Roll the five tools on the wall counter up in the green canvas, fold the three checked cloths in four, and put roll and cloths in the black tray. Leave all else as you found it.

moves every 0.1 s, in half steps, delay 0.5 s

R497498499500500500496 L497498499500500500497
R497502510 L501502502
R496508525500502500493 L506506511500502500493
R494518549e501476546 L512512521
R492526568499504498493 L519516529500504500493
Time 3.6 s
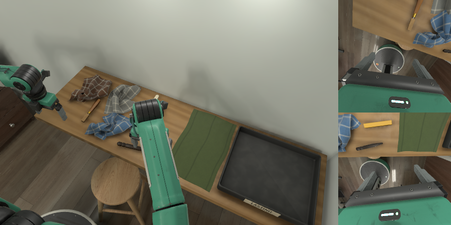C554 R483684349500600500596500471110e501650260 L378696394499600500596501473110e287654409

R490530580 L523520534
R491530582502504499493 L523520534501504497494
R491530582502504499500e493482583 L523520534501504497500
R491530582502504499493e492494586 L523518534502506499493
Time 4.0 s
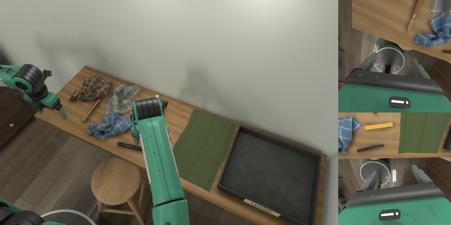C554 R483686354499600500596500471099e502647264 L380698397499600500596501472100e289654409

R491532584502504499500 L525520534
R491530584502504499493 L525520534500504500493
R491530582502504499500 L523520534500504500500
R491530582502504499493 L521518535501504497494
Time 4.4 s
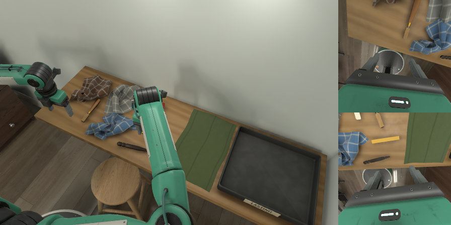C554 R482693370500600499595500468085e501641276 L384702403500600500595500469087e292656409

R491530584502504499500 L523520534501504497500
R491528584502504499493e467498588 L523520534502506499493
R491530582502504499500 L525518534
R491530582502504499493 L525518534500504500493
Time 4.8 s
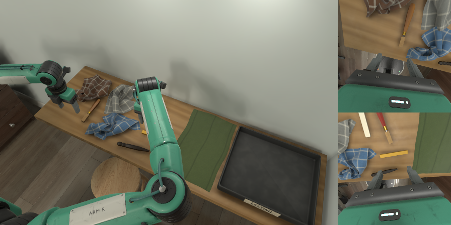C554 R480700387500600499594500465071e498639294 L390706411499600499594501466073e297659409

R491530582502504499500 L523520534499504498500
R491530584501504497495 L523520534501504497495e533508493
R491528577501504497500 L520518533502504499500e535506492
R492524568502504499497 L519514529502504499500e535506490
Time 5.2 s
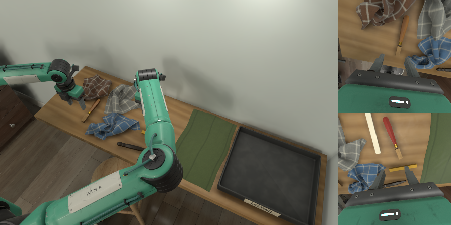C554 R478708408500600500593500462057e491639315 L396712419499600500593501462060e304662408

R495518553 L514512523e527506493
R494512538 L511508513502502499500
R495506521 L505502507
L501500502500500500497
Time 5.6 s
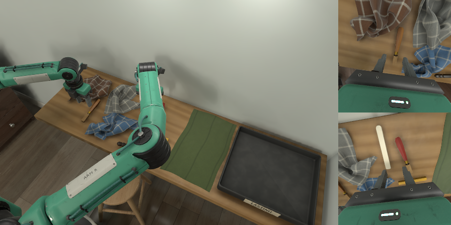C554 R477714423500600500592500460045e485642328 L401716426500600500592500460048e308663407

L497498499500500500497
R499496498500502500500
hold
hold
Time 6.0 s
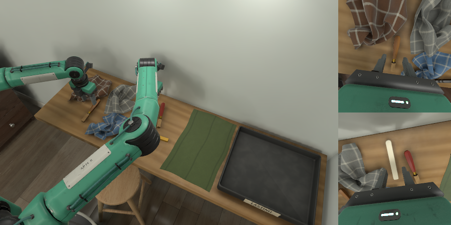C554 R476718434500600500591500459042e477647340 L404718431500600500591500458048e313664405

hold
hold
R497496497
R494494496 L495496498
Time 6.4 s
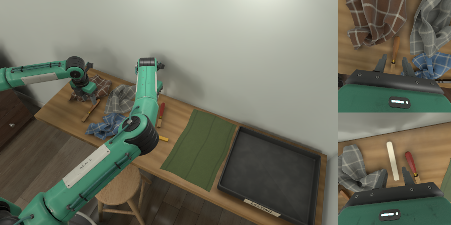C554 R476718434500600500591500458042e476648341 L404718431500600500591500458045e314664405

hold
L497496497
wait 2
R497504499 L497506499
R497512499 L497514497
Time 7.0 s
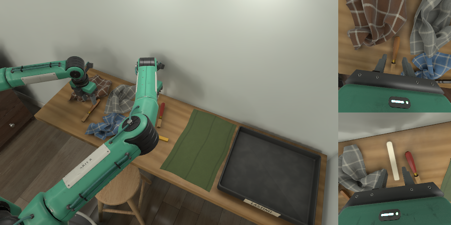C554 R476718434500600500591500458042e476647341 L404718431500600500591500458045e314664405

R496524499 L499522496
R496530499 L499528498
R496534499 L499532498
R496534499 L499532496499500498497
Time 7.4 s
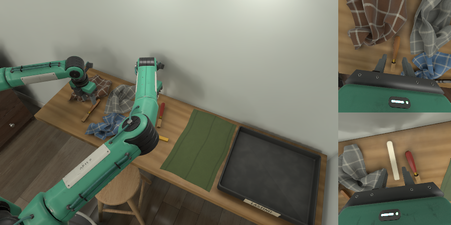C554 R476718434500600500591500458042e476647341 L404718431500600500591500458045e314664405

R496530499 L499528496
R496524499499500498497 L499524496500498500500
R496518501 L499516498
R498512501 L499510498
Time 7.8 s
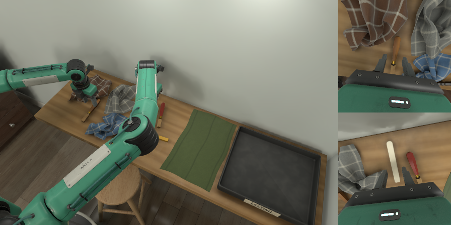C554 R475723434500600500591500458042e476650342 L404723430500600500591500458045e314667405

L497504499
hold
R497498497 L497498499
hold
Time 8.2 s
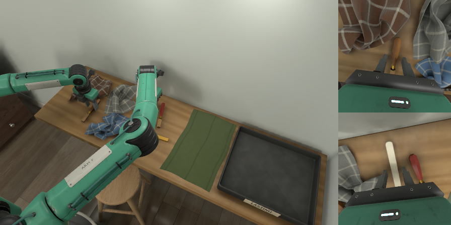C554 R475730435500600500591500458039e475653343 L404729430500600500591500459042e314670405

R497498497500500500461 L497498499500500500460
L497498499500500500460
L497498499500500500470
hold
hold
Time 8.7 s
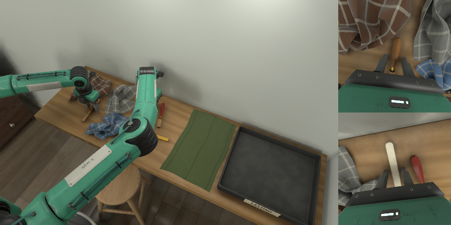C554 R475732435500600500591500458039e475654344 L404731430500600500591500459042e314671405

hold
R499482496 L497482497
R499462496 L498464494
R494440496e495470498 L497444492
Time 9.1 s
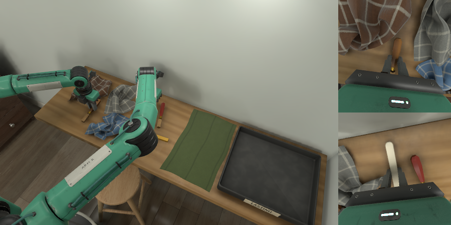C554 R475732435500600500591500458019e475654343 L404731430500600500591500459018e314671405

R491430493 L498438488e504464501
R492440490500508500500 L498446488500506500500e501468497
R492456488500518500500 L498460488500512500500
R491468486500526500500 L500470487500516500500
R490474484500530500500 L501476485500520500500
R487474481500534500500 L502476482500522500500
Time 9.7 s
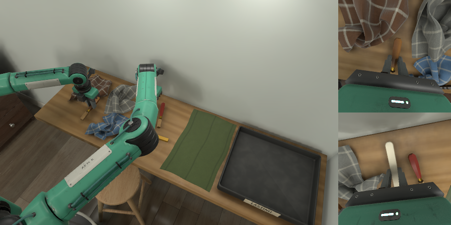C554 R475726435500600500591500458019e476651342 L405725430500600500591500459018e314668405

R482476479500536500500 L502478482500524500500
R479478478502534499500 L502478482500524500500
R479482476500534500500 L502480480500522500500
R478482474500534500500 L503482480500522500500
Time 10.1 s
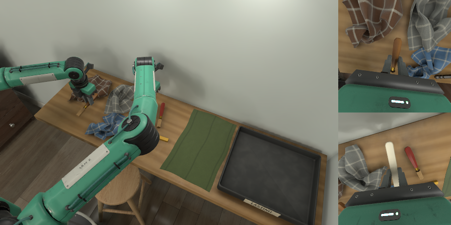C554 R474716432500600500585500448019e477645340 L405716427500600500588500452018e314663405

R475484471500534500500 L505484479500522500500
R474484469500534500500 L505486477500522500500
R471486466500534500500e505480483 L506488475500522500500
R469488466500534500500 L506490475499522498500
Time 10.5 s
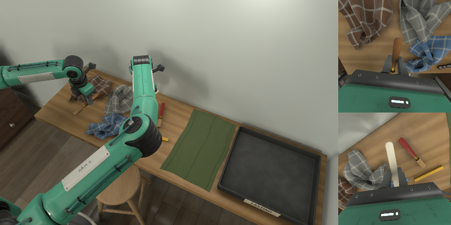C554 R470711428500600500568500426019e479640335 L406711424500600500577500437018e314661405

R468490464500534500500 L506492475499522498500
R469492466501532502500 L507494476500520500500
R472496468501528502500 L507496476500518500500
R478496474500520500500 L504496482500514500500
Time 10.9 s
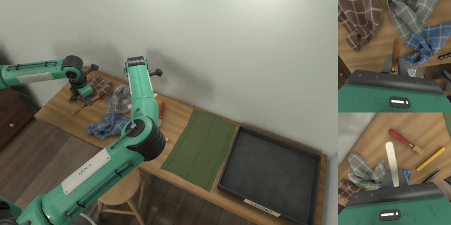C554 R466708423500600500550500413019e481637331 L407708420500600500568500426018e315660405

R483498481500514500500 L502498487500510500500e508496497
hold
R497496497500502500500
L497498499
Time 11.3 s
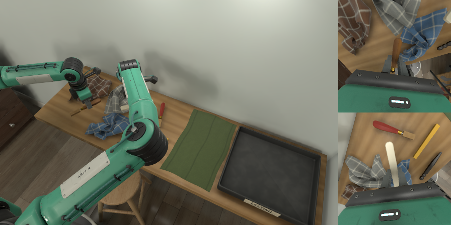C554 R460707416500600500527500404019e483633326 L409707415500600500555500417018e316659404

R497496499
B500499499
B498492494
B495478486
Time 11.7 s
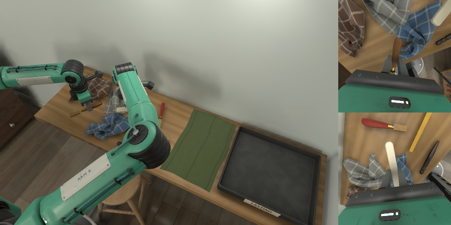C554 R457707412500600500516500401019e484632324 L410707412500600500549500413018e317659404

B491462476
B488451468
B486444463
B487445464
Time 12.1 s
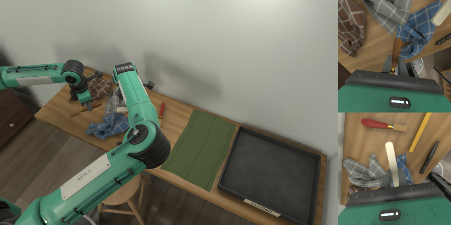C554 R457707412500600500516500401019e484632324 L410707412500600500549500413018e318659404

B489452469
B491463475
B494477484
B498490493
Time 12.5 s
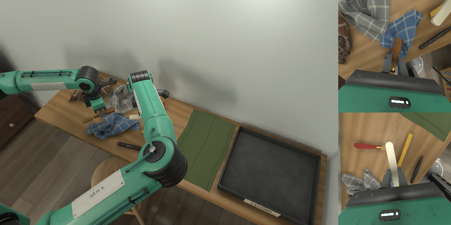C554 R482707393500600500508500400019e506632299 L436707397500600499542500409018e347659394

R494496502499500498500 B503491499
R494498502 B507482500
B511469500
B514458500
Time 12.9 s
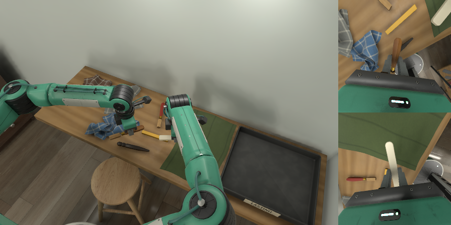C554 R508707372499600500500500400019e520632282 L461707380499600500535500406018e367659387

B517448499
B519442499
B520439500
B521438500
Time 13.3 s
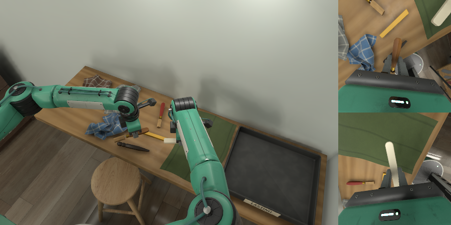C554 R512706370501600500499500400019e525631278 L465707378501600499534499406018e374659385

B521437499
B520440499
B518445499
B516452499
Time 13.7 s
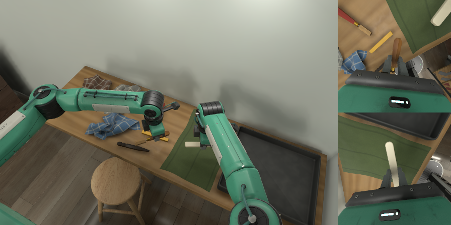C554 R535707365500600500499500400019e547632274 L489707374500600500533500406018e396659381

B513461500
B509472500
B505484500
hold
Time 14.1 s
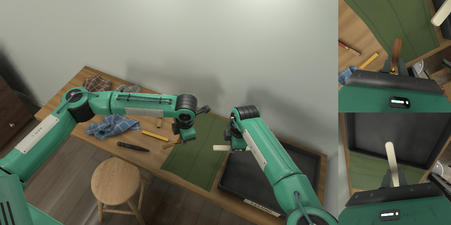C554 R566707361500600500499500400019e580632270 L520707370500600500533500406018e429659377

hold
hold
L499498498
hold
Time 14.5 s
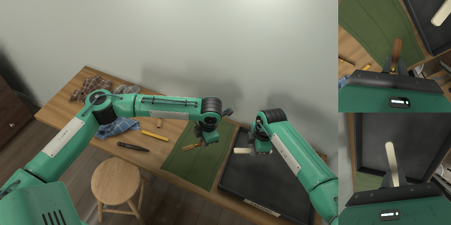C554 R582707359500600500499500400019e593631268 L536707367500600500533500406018e442659375

hold
hold
hold
R472498504500504500500 L473498507500506500500
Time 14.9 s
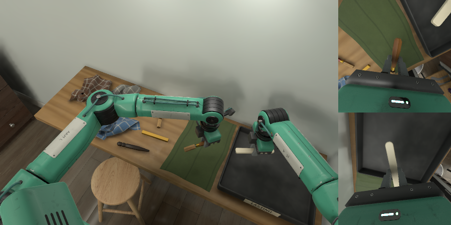C554 R581706359500600500499500400019e593631268 L535707368500600500533500406018e442659375

R446500508500508500500 L446498517500514500500
R414502515500512500500 L416498527500522500500
R397502519500516500500e472486548 L397500534500528500500
R392508519500518500500e468486554 L392500536500532500500
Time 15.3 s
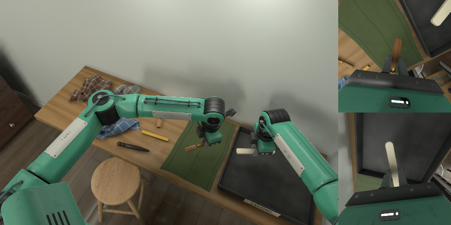C554 R582707359500600500499500400019e594632268 L536707367500600500533500406018e443659375

R398512519502518499500e468492554 L397500534500532500500
R408516515502518499500e469496551 L408500528500532500500
R418518514501518502500e469498549 L416502525501532502500
R428518513501518502500 L422502525501532502500
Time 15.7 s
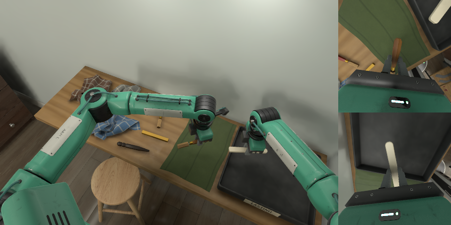C554 R572707360500600500494500400019e592631271 L527707371500600500524500403018e434659380

R438520509500518500500 L430502523500532500500e431500507
R448522508500518500500 L437500520500532500500
R457524504500516500500 L445500517500530500500
R467528503501512502500 L452502515501524502500
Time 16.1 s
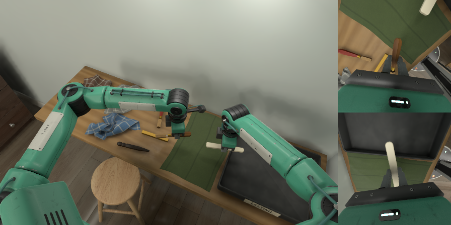C554 R549711365501600500479500402019e583627284 L503707379501600500498500400018e408661387

R475532502501508502500 L458504513501516502500
R480536503502506499500 L465506510500512500500
R481540500502506499500 L469506509500512500500
R485540499500506500500e487516524 L473506507500512500500
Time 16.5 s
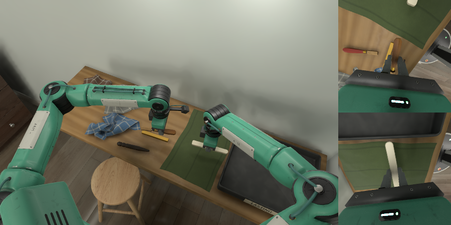C554 R537716367500600500466500406019e578627291 L489708384501600500475500403018e395661388

R491536499500506500500 L480504505500510500500
R496528499 L488504502500506500500
R499520498 L494502500500504500500
R501508497
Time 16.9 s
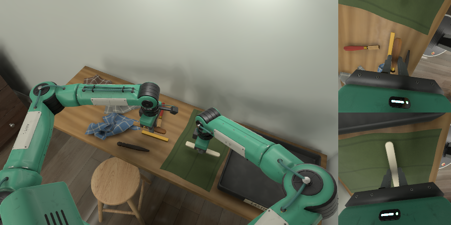C554 R532722368500600500461500408019e577630294 L481709386500600500464500407018e388662388

R499502498500502500500
R499498498
hold
hold
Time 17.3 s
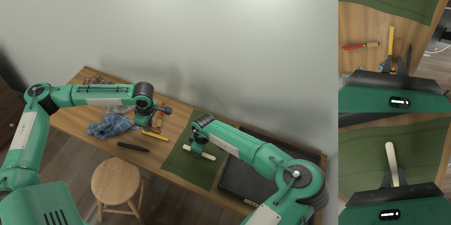C554 R530730368500600500457500410019e575633298 L477711388500600500458500409018e384663388

hold
R501498497 L501498497
R503498497 L503498497
hold
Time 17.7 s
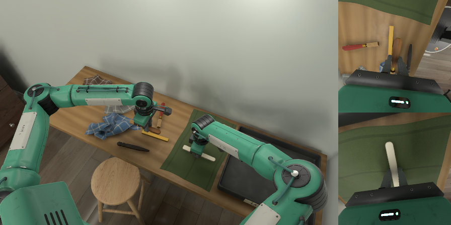C554 R530731368500600500456500410019e575633298 L477711388500600500457500410018e384663388

hold
hold
R499498498500500500515
hold
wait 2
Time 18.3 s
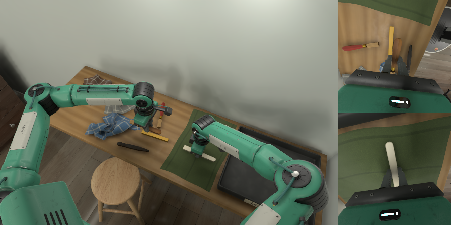C554 R530731368500600500456500410019e575633298 L477711388500600500457500410018e384663388

hold
hold
R499486498
R501470497
